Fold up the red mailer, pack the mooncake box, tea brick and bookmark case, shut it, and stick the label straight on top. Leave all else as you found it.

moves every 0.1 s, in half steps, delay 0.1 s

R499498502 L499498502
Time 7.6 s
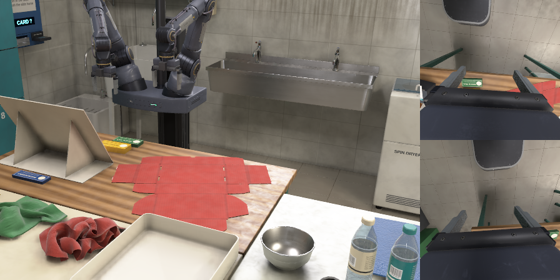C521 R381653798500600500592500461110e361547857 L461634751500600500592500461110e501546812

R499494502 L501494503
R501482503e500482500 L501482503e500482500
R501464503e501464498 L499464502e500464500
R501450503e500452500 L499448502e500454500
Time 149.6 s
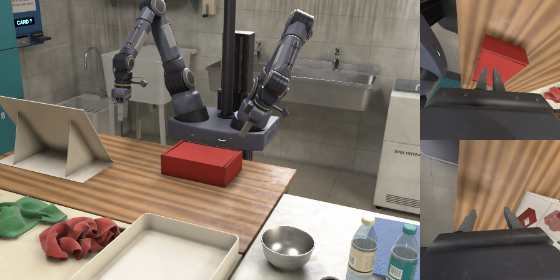C521 R413655708494599485489484402063e447549771 L538647642452585520477510403012e593556690

R400492571493530502500 L494486500507520522500
R398492570493528502495 L494486500506522524500
R398492570493528502500 L494486500504522523500
R401492569493528502496 L496486500504520523504
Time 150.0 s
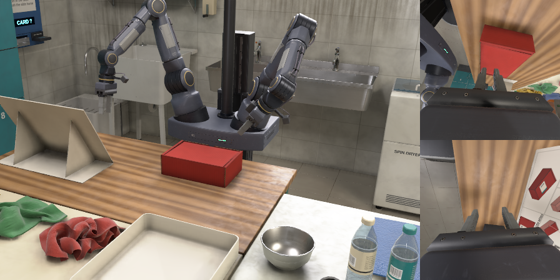C521 R394654721491598482471480406054e447550772 L537645641443577530463509408016e595558685

R400492571493528502500 L496486500506520524500
R400492571493528502495 L496486500506520524500e514528465
R398492570493528502500 L496486499505522521500e514530465
R406498566496526500500 L496484499505520521500
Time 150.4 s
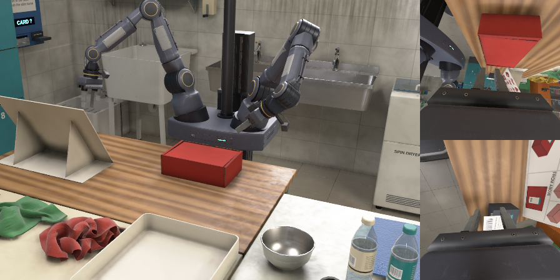C521 R370652737486597479450475417045e439552766 L536642641436564543446504416020e597565677

R430524552496520500500 L497488501504514517500
R458546535497514501500 L499494502503508510503
R486536518 L501498503500504504500
R497514507 L502498501
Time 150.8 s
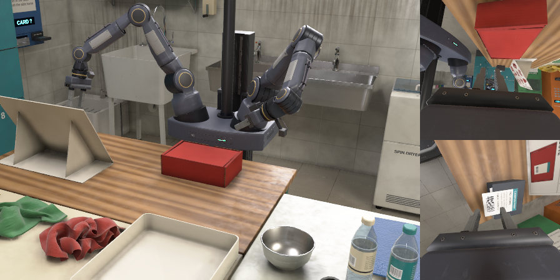C521 R357658746483596479440473425045e430557761 L535640640435556551439500421020e598568674

L502498501
hold
hold
hold
hold
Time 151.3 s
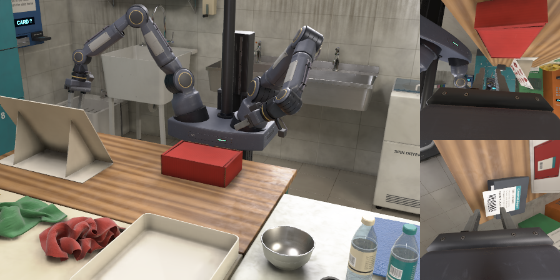C521 R357659747483596479440473425045e430557761 L535640640435556551438500421023e598568674

hold
R497526492500498500500
R492552486
R492556488500498500500
R494542493
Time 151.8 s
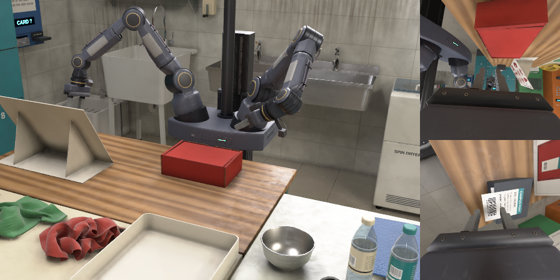C521 R355667744483596479441473424045e425560758 L535640640435556551438500421023e598568674

R494520493
R494498489
R493482491
R496474494500500500480
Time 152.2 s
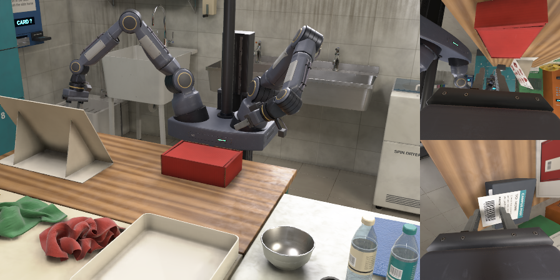C521 R354669743483596479441473424045e424562757 L535640640435556551438500421023e598568674

R494470493
R494474493
R497482497
hold
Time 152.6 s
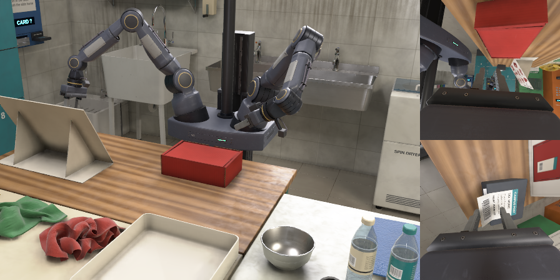C521 R353664741483596479441473424032e425560757 L535640640435556551438500421023e598568674

hold
R501500503500500500487
hold
hold
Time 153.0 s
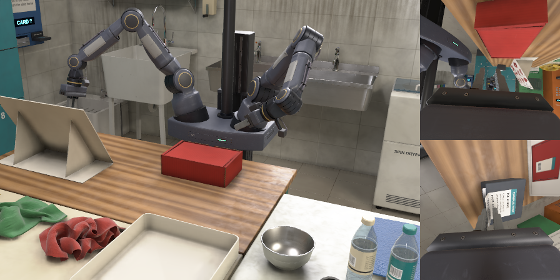C521 R352664741483596479441473424012e425560757 L535640640435556551438500421023e598568674

hold
R502498501500500500488
hold
hold
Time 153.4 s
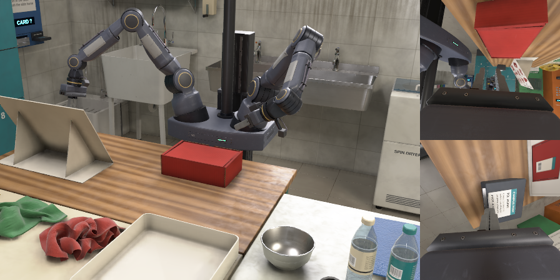C521 R352664741483596479441473424000e425560757 L535640640435556551438500421023e598568674

hold
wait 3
R504498501
hold
hold
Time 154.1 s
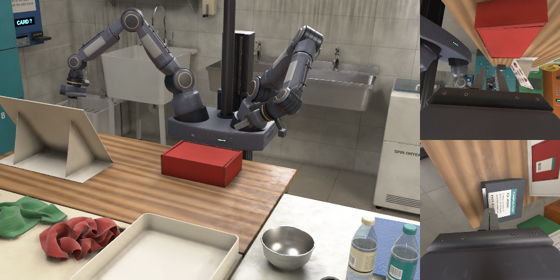C521 R353663741483596479441473424000e425560757 L535640640435556551438500421023e598568674

hold
R499480497
R497460492
R491442486
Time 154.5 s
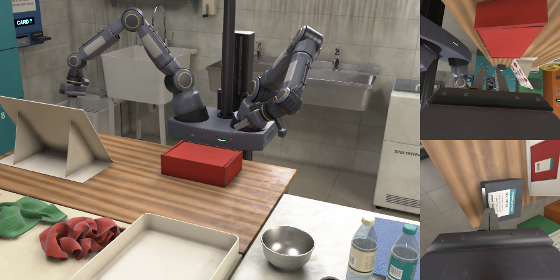C521 R352660740483596479441473424000e427559757 L535640640435556551438500421023e598568674

R489432483
R492414486
R506410490
R539430472497498501500
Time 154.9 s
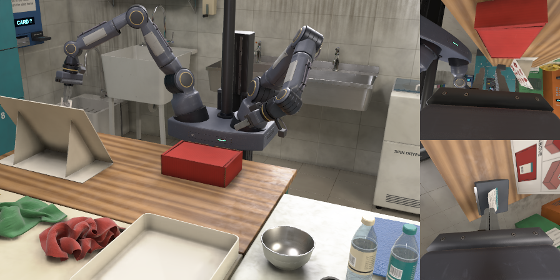C521 R351643737483596479441473424000e432556759 L535640640435556551438500421023e598568674

R575460450498496499500
R595484436500494500500
R600496436
R602502435500496500500
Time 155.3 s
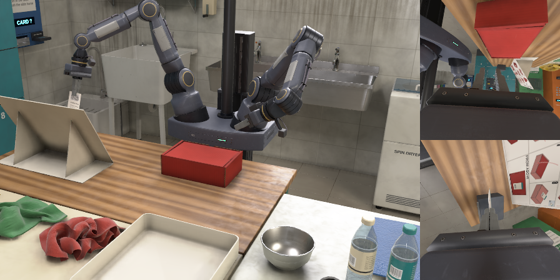C521 R366638727483596478444472422000e441551765 L535640640435556551438500421023e598568674

R605502433500496500500
R606500432500494500500
R601500434
R601502434501496498500
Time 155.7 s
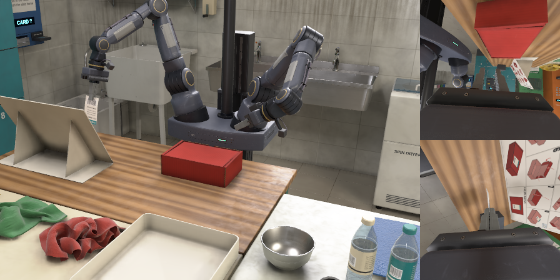C521 R387639713484596477446472420000e448549774 L535640640435556551438500421023e598568674

R603502433499494497500
R602500435498494499500
R602500435500496500500
R602502435500496500500
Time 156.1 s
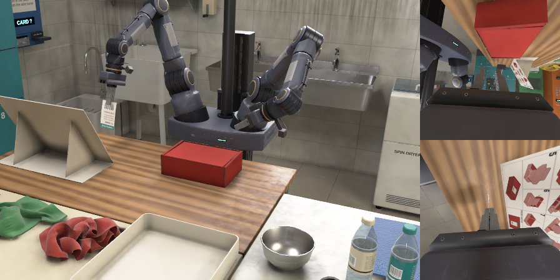C521 R411639697485596477449472418000e448549775 L535640640435556551438500421023e598568674

R603502433
R603500433498496499500
R605502433499494497500
R602502435501494498500
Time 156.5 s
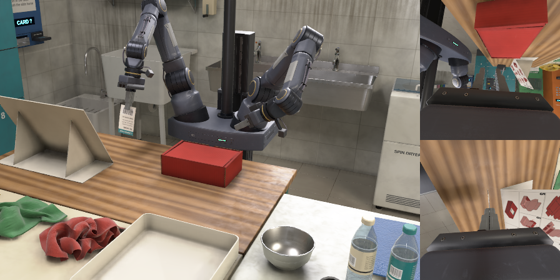C521 R433640682486596476452472417000e447549767 L535640640435556551438500421023e598568674

R602502435500496500500
R601500434498496499500
R603500433498494499500
R603500433
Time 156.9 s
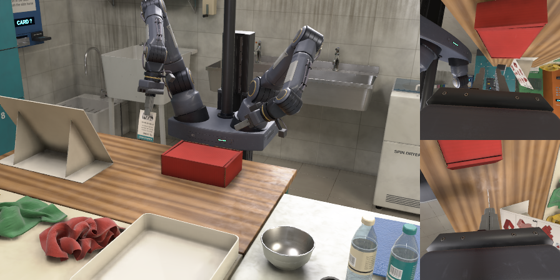C521 R454640668487596476454473415000e450549752 L535640640435556551438500421023e598568674

R602502435500494500500
R598502435
R601500434498494499500
R600500436
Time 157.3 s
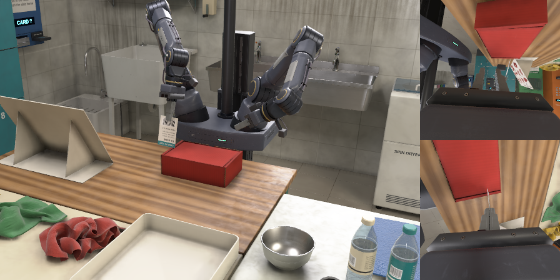C521 R473641656487596476457473414000e455550738 L535640640435556551438500421023e598568674

R600500436498496499500e547524424
R601502434498494499500
R592502439
R562500462
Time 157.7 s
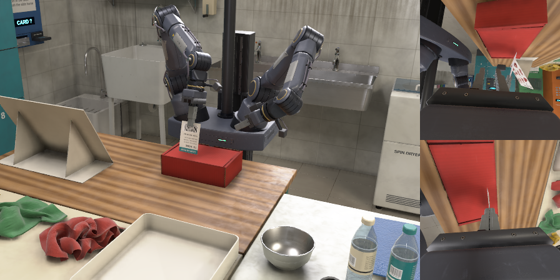C521 R497641640488596475460472413000e469557719 L535640640435556551438500421023e598567674

R522498487500498500500
hold
hold
R499498504498500499500
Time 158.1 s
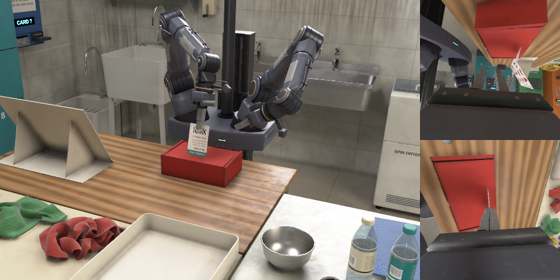C521 R500641638488596475461473412000e471558717 L535640640435556551438500421023e598567674

hold
hold
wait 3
R497498503
hold
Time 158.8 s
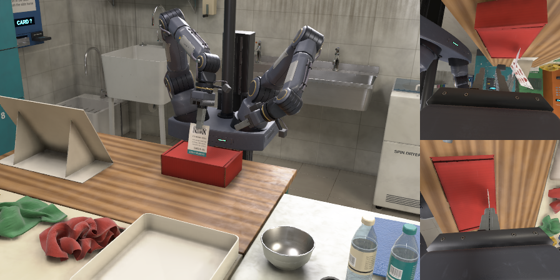C521 R500641638488596475461472412000e471557718 L535640640435556551438500421023e598567674

hold
hold
R500512506 L493506497
R504522512 L482516491
R507524522 L470528484
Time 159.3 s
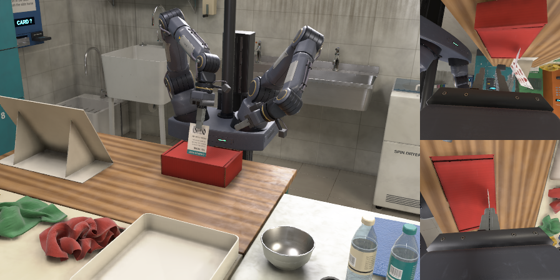C521 R500643639488596475461472412000e471558717 L534641640435556551438500421023e598569672

R511520528 L463534479
R513524533 L455540478
R514528535 L450542481500500500500
R513532533 L444540489
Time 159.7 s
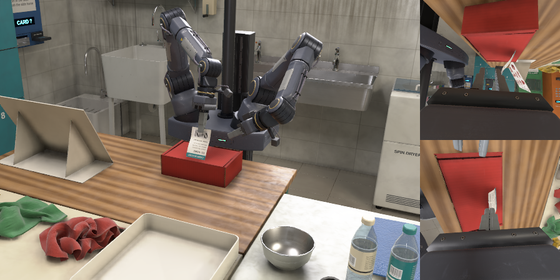C521 R502648644488596475461472412000e472556719 L526649635435556551438500421023e594576663

R511532528 L441538497
R507532522 L438534506
R506530517 L437530512
R503526514 L439526519
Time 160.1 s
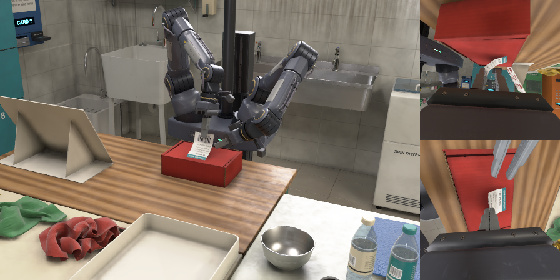C521 R504655649488596475461472412000e475556719 L514657634435556551438500422023e589581657

R504526512 L437526525
R502524507 L443524525
R500522504 L453524522
R500516504 L468528516
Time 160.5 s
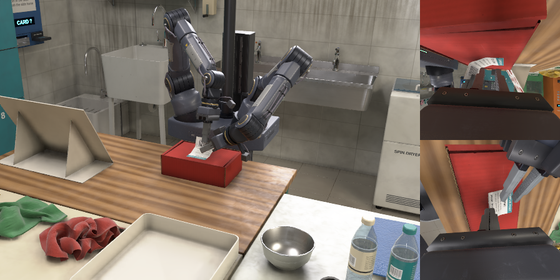C521 R505661651488596475461472412000e476558717 L502662638435556551438500421023e584584654

R499506504500500500514 L484526509
L496518505
hold
L502508501
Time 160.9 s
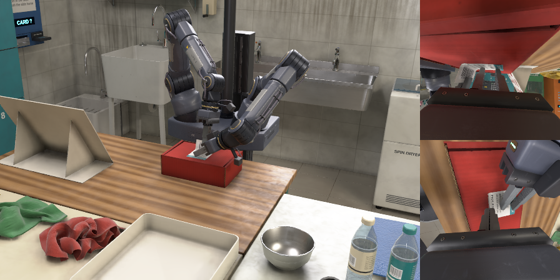C521 R505662651488596475461472412000e477558717 L499666640434555551438499422023e583586652

hold
hold
hold
hold
R505508515
